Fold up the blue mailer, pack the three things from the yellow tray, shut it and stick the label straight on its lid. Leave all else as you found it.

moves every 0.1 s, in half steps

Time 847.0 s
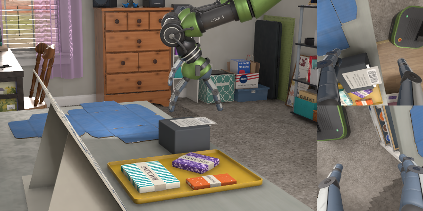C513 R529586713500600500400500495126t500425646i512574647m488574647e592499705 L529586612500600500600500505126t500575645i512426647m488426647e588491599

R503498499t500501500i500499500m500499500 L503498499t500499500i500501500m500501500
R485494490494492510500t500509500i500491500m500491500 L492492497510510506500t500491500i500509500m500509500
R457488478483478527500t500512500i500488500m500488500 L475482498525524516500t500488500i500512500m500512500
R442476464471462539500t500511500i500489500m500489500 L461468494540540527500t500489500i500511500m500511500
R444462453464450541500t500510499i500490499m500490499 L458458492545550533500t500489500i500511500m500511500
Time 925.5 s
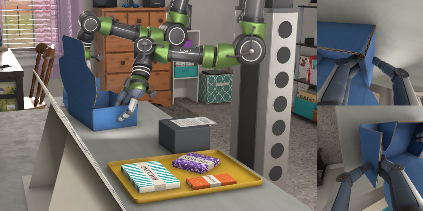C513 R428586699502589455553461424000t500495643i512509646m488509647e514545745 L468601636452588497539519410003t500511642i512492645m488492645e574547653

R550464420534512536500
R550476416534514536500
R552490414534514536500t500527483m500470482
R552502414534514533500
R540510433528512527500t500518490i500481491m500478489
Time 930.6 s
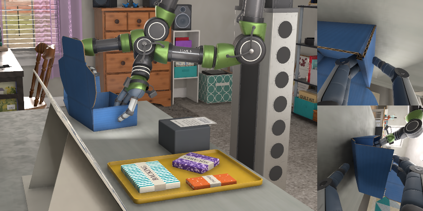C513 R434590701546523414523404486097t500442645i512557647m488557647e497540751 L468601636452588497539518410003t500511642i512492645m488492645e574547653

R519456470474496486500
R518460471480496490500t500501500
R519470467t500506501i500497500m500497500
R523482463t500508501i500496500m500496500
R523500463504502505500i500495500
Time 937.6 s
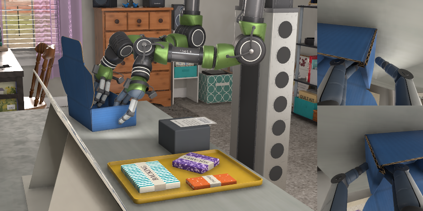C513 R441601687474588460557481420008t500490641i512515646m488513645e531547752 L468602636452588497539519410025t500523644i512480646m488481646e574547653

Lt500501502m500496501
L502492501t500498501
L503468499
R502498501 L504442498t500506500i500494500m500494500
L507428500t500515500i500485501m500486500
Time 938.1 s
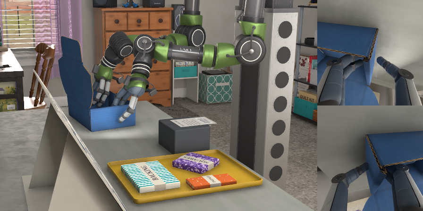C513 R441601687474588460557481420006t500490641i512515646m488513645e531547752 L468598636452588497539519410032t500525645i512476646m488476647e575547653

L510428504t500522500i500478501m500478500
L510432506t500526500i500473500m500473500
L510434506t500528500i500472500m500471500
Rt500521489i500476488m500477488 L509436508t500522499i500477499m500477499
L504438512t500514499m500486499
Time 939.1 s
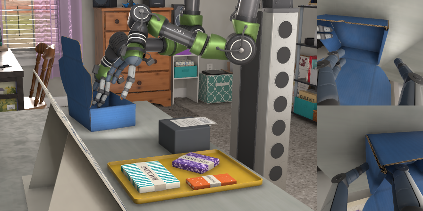C513 R441601687474588460557481420006t500490641i512514646m488513645e531547752 L466576642457590501540520411114t500566645i512435646m488435647e566546653

R502506501 L452502538510504492500
R502508501 L452508538509506494500
L450508537509508494500
R503508499 L450508537509506494500
R503508499t500519491m500477488 L449508536509506494500
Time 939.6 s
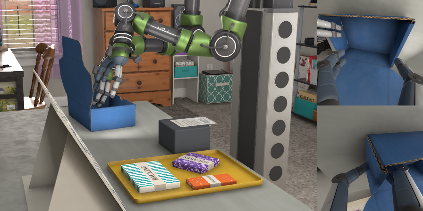C513 R441602687473588460557481420005t500491641i512514645m488512645e531547752 L456578650462592508538523411114t500566645i512435646m488435647e553543655

L450510537510504492500
L450510537511504493500
L450512537511504490500
L450516535512502489500
L451524533512500484500
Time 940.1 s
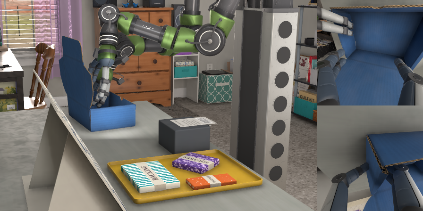C513 R441602687473588460557481420005t500491641i512513645m488512645e531547752 L447580657467593514537527411114t500566645i512435646m488435647e541539656

L453530530513498480500
L456536524510494476500
L459540519507492474500
L467538515503490473500
L474534512500490477500
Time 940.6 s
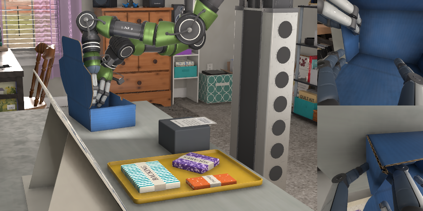C513 R441602687473588460557481420004t500491641i512513645m488512645e531547752 L437588662483596520545526415114t500566645i512435646m488435647e525529658

hold
L495510504
hold
Rt500518492i500477488m500476487
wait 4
L504498498
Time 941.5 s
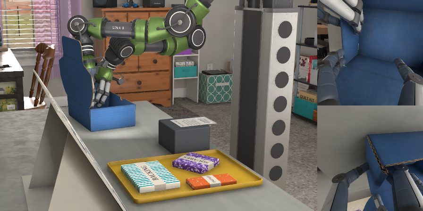C513 R441602687473588460557481420004t500491641i512513645m488512645e531547752 L435590664489597520549523416114t500566645i512435646m488435647e519525659

hold
hold
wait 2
L498500499500504500500
L497502498500506500500
L497506498500506500500
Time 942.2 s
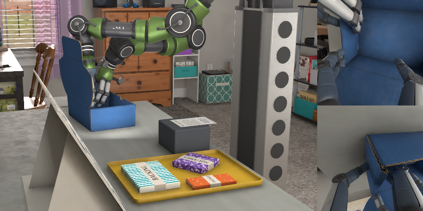C513 R441602687473588460557481420004t500491641i512513645m488512645e531547752 L435590663489597520548523415114t500566645i512435646m488435647e519525659

R503508499 L499514497
R503514499503500499500 L502522497
R503518499506500502500 L503528495
R504524498510500504500 L506536494
R505530496511500505500 L506544494i500503501
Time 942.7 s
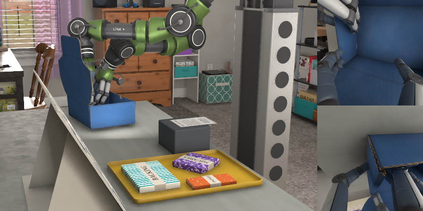C513 R441602687472588462557483420002t500491641i512511644m488510644e531547751 L435593663488597522546525415119t500566645i512430645m488430645e519525658

R505534496512500503500t500522487i500480490m500482491 L506550494m500505502
R505538496512500503500 L506554494i500509503m500509503
R505538496 L506548494i500514505m500514505
L506542494i500519507m500519506
Li500524508m500524508
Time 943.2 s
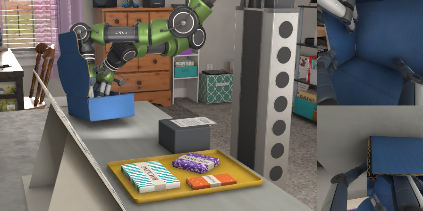C513 R441603687468589467557490419003t500489641i512511643m488508642e530547750 L435596662485595526545530416126t500566645i512420641m488420641e520526657

R505532496 Lt500501500i500527509m500527508
Li500530509m500530509
Lt500498500i500523508m500523508
Lt500493502i500518507m500518507
Li500516506m500515506
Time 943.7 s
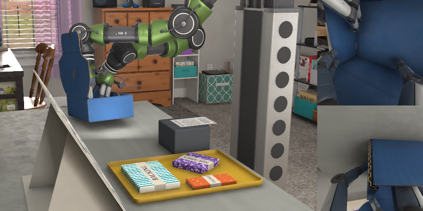C513 R441605686469589467557490419003t500490641i512511644m488508643e530547750 L434596661485595527545531416126t500564646i512421642m488421642e520526656

Lt500495501i500516506
Lm500517506
L510532506483500489500i500517506m500517506
hold
hold
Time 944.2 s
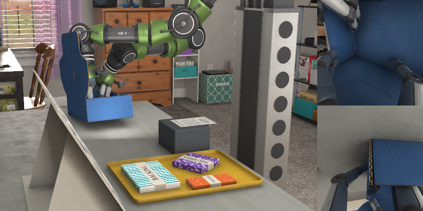C513 R441605686469589467557490419003t500490641i512511644m488508643e530547750 L435596661485595526545530416124t500560647i512419641m488419642e520526656

hold
L510532504
R503518502 L511532502
L513532499
L514532497
R503518502 L514532497
R504520500 L515530495
L516530493
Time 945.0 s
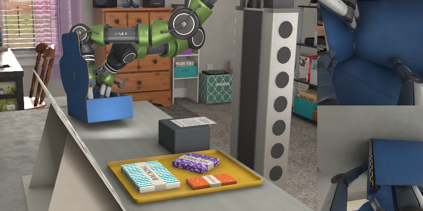C513 R441605686469589467557490419003t500490641i512511644m488508643e530547750 L435597660485595526545530416124t500559647i512418640m488417641e520526656

hold
L515530495t500508498i500520507m500521506
Lt500508499i500524508m500524507
Li500528509m500528508
Li500531509m500532508
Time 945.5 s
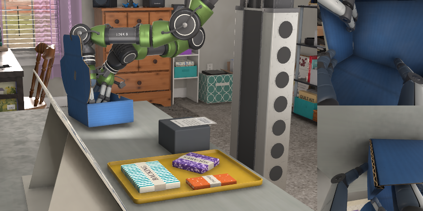C513 R441605686468589467557490419003t500490641i512511644m488509643e530547750 L436597659485595526545530416126t500566646i512418640m488418640e521527655

Li500534509m500534508
Li500536509m500536508
Li500537508m500536507
Li500537508m500537507
Li500538507m500537506
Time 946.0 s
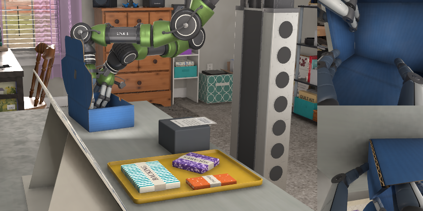C513 R441605686468589467558490419003t500491640i512512644m488510644e530547750 L435596659484595528544532416124t500567646i512426643m488427643e521527655

Li500539507m500538506
Li500539506m500538506
Li500540506m500539506
Li500541505m500539505
R502516504 L514536497i500541505m500540505
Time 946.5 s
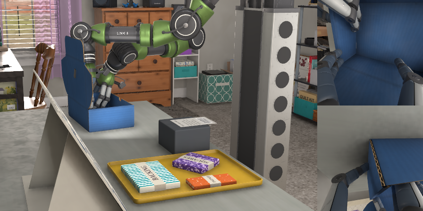C513 R441605686468589467558490419002t500492640i512512644m488510644e530547750 L435595660483595528544533416120t500567646i512430645m488430645e521527655

R502514504 L510520499i500542505m500540505
R502510504 L506502502i500542504m500540504
R502508504t500520489m500480490 L502486504481498486500i500541504m500539504
R503506502 L500478504i500541503m500505501
L500482504i500532502m500476498
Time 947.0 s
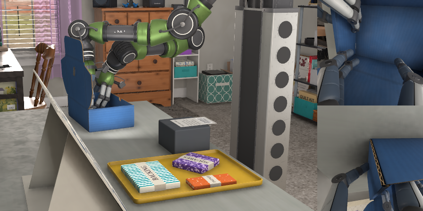C513 R441605686469589467557490419003t500492640i512513644m488511644e530547750 L435594660488597523546526415086t500567646i512462650m488467650e520526657

Li500482499m500470497
R503506502 Li500468498m500477496
Li500469497
hold
R503498499500500500500
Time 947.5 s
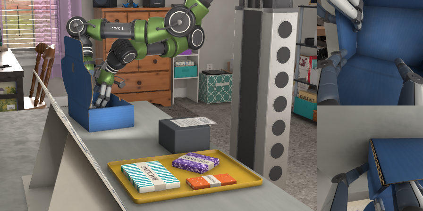C513 R441605686469589467557490419003t500492640i512513645m488511644e530547750 L435591661489597520547522414113t500567646i512438648m488436647e518524658

Li500497499
Li500498499m500499500
hold
L503498499
L504498500
R506502502 L507496500502500501500
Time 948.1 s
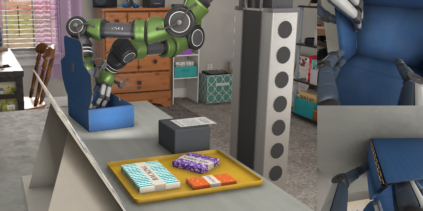C513 R441605686469589467557490419003t500492640i512513645m488511644e530547750 L435591661489597520547522414115t500567646i512435647m488435647e518524658

R510502504502498501500 L509496501
L509496501
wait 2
Rt500520490i500477489
hold
Rt500518491i500479490m500482491
Rt500509496i500490496m500491496 L500488504500504500500
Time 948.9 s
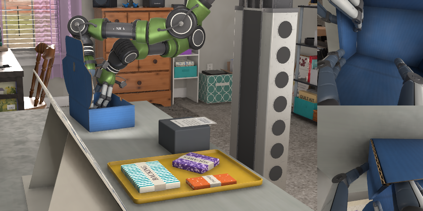C513 R442605686469589467558491419003t500492641i512513645m488510644e531547751 L436591661489597520547523415115t500567646i512434647m488435647e520526658

Rt500500499i500501500m500501500 L501472510499508502500
R503488499t500498500i500502500m500502500 L518456502499512509500
R503470499t500497500i500503500m500503500 L545450486499514521500
R503452499t500496500i500503500m500503500 L571446466499516532500
R508420503i500503500m500503500 L595442446495518535500
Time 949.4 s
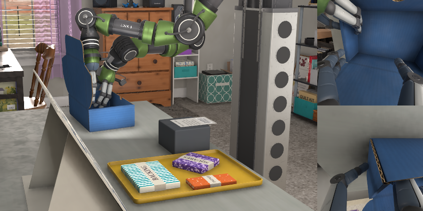C513 R442602687469589468558491419010t500488641i512516645m488514644e531547751 L440583660482596521538526411115t500567646i512434647m488435647e529532657

R516386508t500497500i500503500m500503500 L614438428492516531500t500501500i500499500m500498500
R517358518500492504500t500495502i500504500m500505501 L621448406490512520500t500508500i500492500m500491500
R510346530501476513500t500494504i500503501m500505502 L616464386487506509500m500492500
R484352533503458525500t500491504i500505501m500507502 L610484371488502497500i500494500
R452366531503440537500t500492503i500505501m500506501 L601498362487498487500
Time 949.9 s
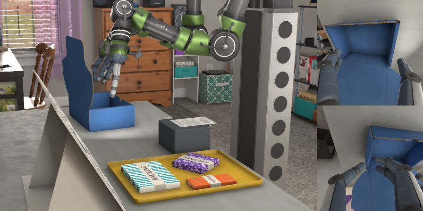C513 R444576690468588465566494425023t500480644i512521646m488520646e534547754 L461574642471594517527525407126t500575646i512426646m488426647e554544652

R416388518505430548500t500494501 L593508355488496481500
R388410505506426554500 L584512352491492478500
R369426493509428557500t500498500 L574514345495490473500
R362436486509430560500 L559514339499488471500
R384450489507446552500 L547516336500488474500
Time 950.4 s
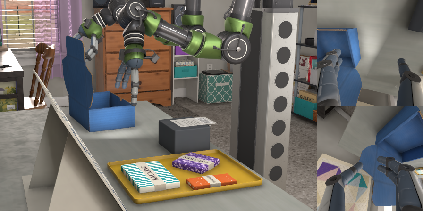C513 R423558690461578451591524466033t500474645i512525646m488524646e531547752 L478576612485598511535516408126t500575646i512426647m488426647e558544646

R425468495504466535500 L539516333499492478500
L537516332495496485500
L537514332494498491500
L539516333492500495500
L537516332490502496500
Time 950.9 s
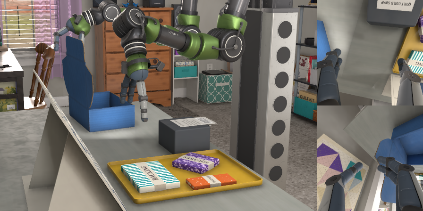C513 R413554690457573446590538480033t500474645i512525646m488524646e528547751 L485580579495599510539511409126t500575646i512426647m488426647e552541635

L535516331489504495500
L533516332489504495500
L533516332489504495500
L534516333489504498500
L534530342489504498500
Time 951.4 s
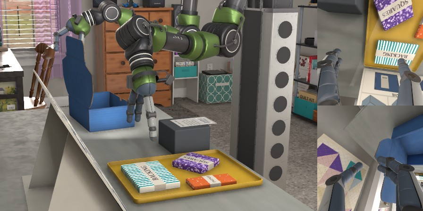C513 R413554690457573446590538480033t500474645i512525646m488524646e528547751 L491583549499600505538505407126t500575646i512426647m488426647e547535620

L529550356
L522554393
L513538437
L504518474
L502504494497500501500
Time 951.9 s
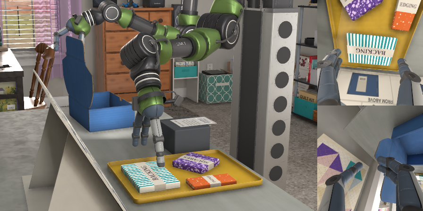C513 R413554689457573446590538480033t500474645i512525646m488524646e528547751 L496592525500600502536502407126t500575646i512426647m488426647e544528608

hold
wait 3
L499498502
hold
hold
L501496503
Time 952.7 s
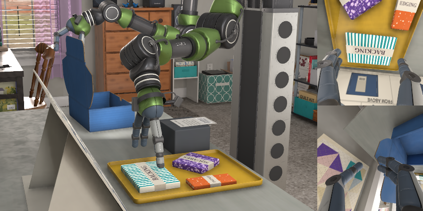C513 R413554689457573446590538480033t500474645i512525646m488524646e528547751 L496592525500600501536501407126t500575646i512426647m488426647e544528608

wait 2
L501498503
Li500499500
Lt500505497i500494497m500494497
Lt500515491i500485492m500485492
Lt500523485i500477486m500476486
Lt500523484i500477485m500476485
Lt500516488i500484488m500484488
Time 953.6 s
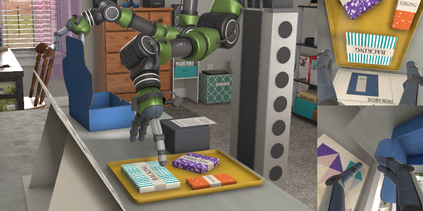C513 R413554689457573446590538480033t500474645i512525646m488524646e528547751 L496592525500600501536501407126t500595633i512406635m488405635e543528608

hold
hold
Lm500498497
L501500503t500495504i500506504m500503500
L501512503t500490507i500507505m500505502
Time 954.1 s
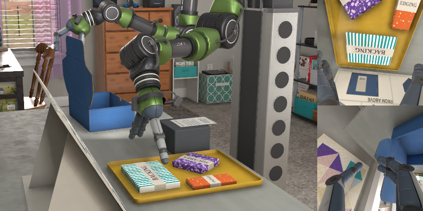C513 R413554689457573446590538480033t500474645i512525646m488524646e528547751 L496592525500600501536501407126t500603627i512399629m488401633e544528608

L501524503t500498502i500502502m500499498
L501532503t500499500i500503502m500498498
L500536504t500498501i500504502m500502500
L500536504t500492505i500503501m500503501
L500538504t500496502i500503501m500503501
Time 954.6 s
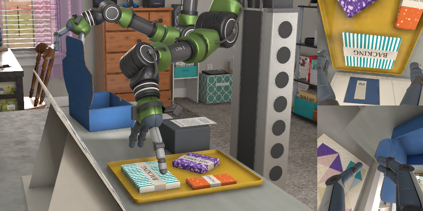C513 R413554689457573446590538480033t500474645i512525646m488524646e528547751 L496598525500600501536501407126t500595632i512407635m488406634e543527608

L501544503t500497502i500504502m500504502
L502548504t500497502i500499500m500501500
L502542504t500494504i500501501m500502501
L501532503t500496503i500504503m500504502
Lt500489508i500510507m500512509
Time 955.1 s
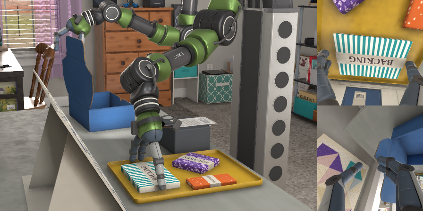C513 R413554689457573446590538480033t500474645i512525646m488524646e528547751 L496606525500600501536501407126t500589636i512408635m488408635e541525606

Lt500489507i500511507
Lt500497502i500513508m500511507
L502500504t500497502i500502501m500501501
Lt500494503i500503501m500503501
Lt500488505i500503501m500503501
Lt500487505i500506502m500506502
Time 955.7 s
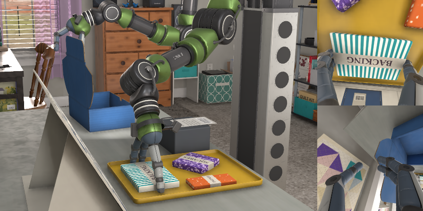C513 R413554689457573446590538480033t500474645i512525646m488524646e528547751 L495607525499600501536501407126t500583641i512416640m488416640e541524605

L502498504t500489505i500506503
L502490504i500507503m500507503
L504472505500500500500
L502426508
L499384516
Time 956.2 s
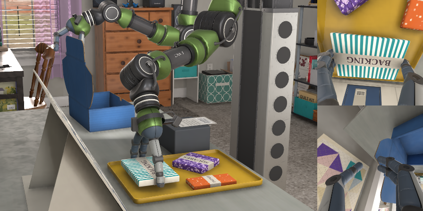C513 R413554689457573446590538480033t500474645i512525646m488524646e528547751 L495602525500600500536500407126t500579643i512417641m488417641e542526607

L495362546501500503500
L490372583
L486408624501502506500
L482444649501502506500t500495502i500506503m500506503
L479472664501502506500
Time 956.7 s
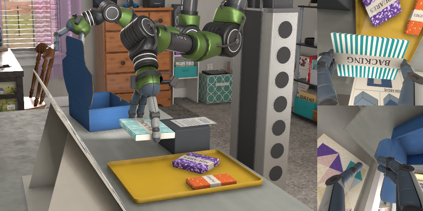C513 R413554689457573446590538480033t500474645i512525646m488524646e528547751 L493582544496600500536501407126t500578643i512418642m488418641e548535620

L479486669503502507500
L478492670503502507500
L479494669503502507500
L478496670503500507500
L478496670503500507500
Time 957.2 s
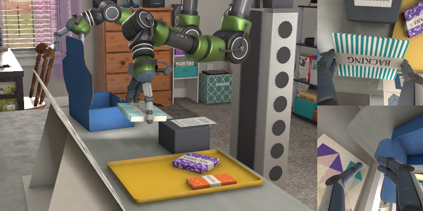C513 R413554690457573446590538480033t500474645i512525646m488524646e528547751 L488580577492600501535503406126t500578643i512419642m488419642e556543637

L476496669502500508500
L474496668500502507500
L466496667500502507500
L456498664503502507500
L442500660503502507500
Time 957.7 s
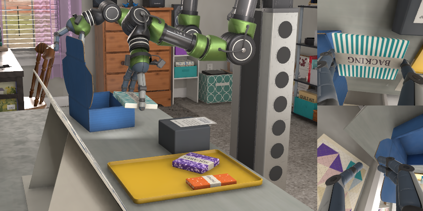C513 R413554690457573446590538480033t500474645i512525646m488524646e528547751 L481580610487599501534505406126t500578643i512420642m488419642e563545648

L431502655502504508500
L421504651500504512500
L415506647501506513500
L409508644
L403512640
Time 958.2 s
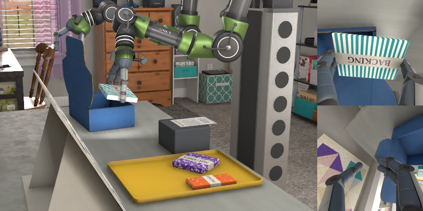C513 R413554690457573446590538480033t500474645i512525646m488524646e528547751 L465581639481598501531507405126t500578643i512420642m488420642e556544653

L399516635503498499500
L403518624502496497500
L431514587
L463506548
hold
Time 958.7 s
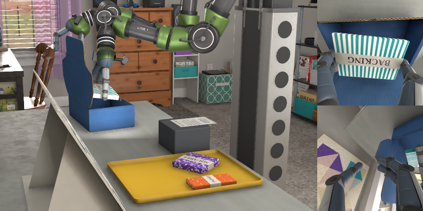C513 R413554690457573446590538480033t500474645i512525646m488524646e528547751 L450584658483598501532507406126t500578643i512420642m488420642e539538659

hold
hold
hold
hold
hold
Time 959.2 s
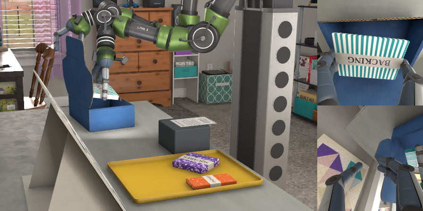C513 R413554690457573446590538480033t500474645i512525646m488524646e528547751 L450584658482598502532508406126t500578643i512420642m488420642e539537660

L504500498
hold
hold
hold
hold
L499518494500494493500
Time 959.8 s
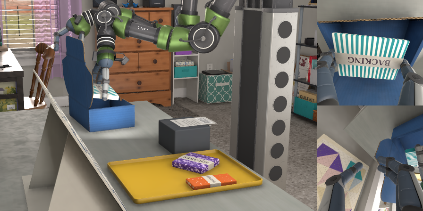C513 R413554690457573446590538480033t500474645i512525646m488524646e528547751 L450584658482598502532508406126t500578643i512420642m488420642e539538659

L495542492501490484500
L495568492500482474500
L495584497500480469500
L498592499499482476500i500505502m500505502
L502590501
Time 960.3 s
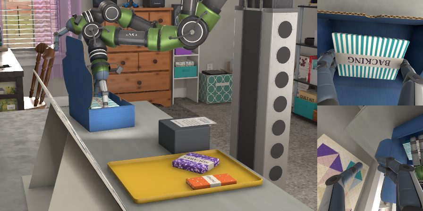C513 R413554690457573446590538480033t500474645i512525646m488524646e528547751 L449597657497600501543502410126t500578643i512420642m488420642e528532660

L504572500
L506548499t500497502i500503502m500504502
L504524498t500499501i500501501m500501501
L503510499t500501499i500499499m500499499
Lt500502498i500498498m500497498
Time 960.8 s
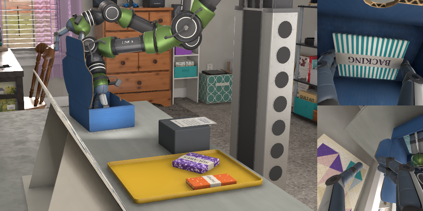C513 R413554690457573446590538480033t500474645i512525646m488524646e528547751 L449607657500600500545500410126t500580643i512419642m488419642e524529661

Lt500503498i500496497m500496497
Lt500503498i500496497m500496497
Li500497498m500499499
Lt500503498i500499500
L503494499t500504498i500499500m500499500
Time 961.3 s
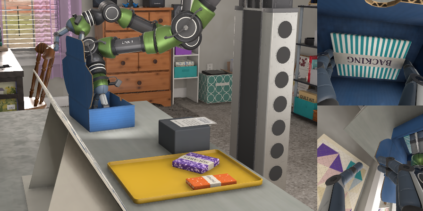C513 R413554690457573446590538480033t500474645i512525646m488524646e528547751 L449607657500600500544501410126t500584640i512415639m488416639e524529661

L503474499
L501448498501502503500
L502416497500510514500t500501499i500499500m500499500
L507394497501520529500t500501499i500499499
L520384484501526536500i500499499m500499499
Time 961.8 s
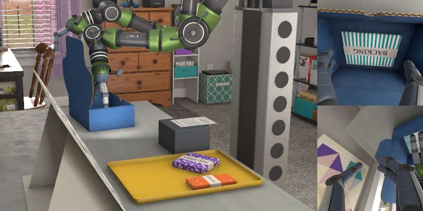C513 R413554690457573446590538480033t500474645i512525646m488524646e528547751 L449594657491600501539505408126t500587638i512414639m488414639e531533660

L537382460495528535500
L557404427491520525500t500492505i500508505m500508505
L576438399491506514500t500489507i500510507m500510507
L587472380493494503500t500489507i500510507m500510507
L591494371495484497500t500489504i500510505m500511505
